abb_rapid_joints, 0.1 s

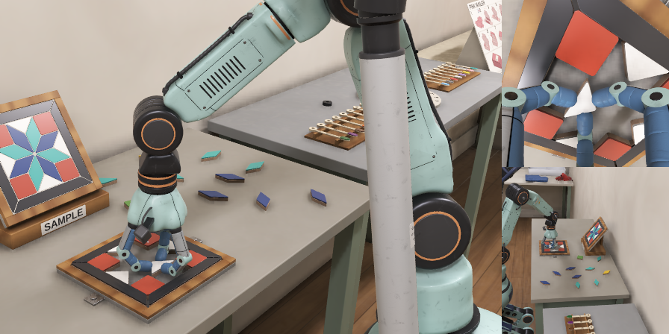R joints -39 6 117 -10 47 46, 305 249 10, 1 1 -100, 100 0 1, 18, tips 0 -18 132, 14 8 133, -15 8 133. Torso joints 123. Base. Camera -327 895 597, 53 -75 -40, -80 -59 5
MoveAbsJ [-39.5,6.4,116.9,-10.5,47.3,45.9], vmax, fine, tool0;
g_MoveTo 18.4;
Set_thumb [0.0,-18.4,131.9];
Set_index [14.3,8.0,132.7];
Set_middle [-14.7,7.9,132.5];
Set_torso [123.2];
Set_base [0.0,0.0,0.0];

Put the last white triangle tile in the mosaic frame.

g_MoveTo 3.4;
Set_thumb [0.0,-15.4,130.9];
Set_index [9.3,5.0,129.7];
Set_middle [-10.7,4.9,129.5];
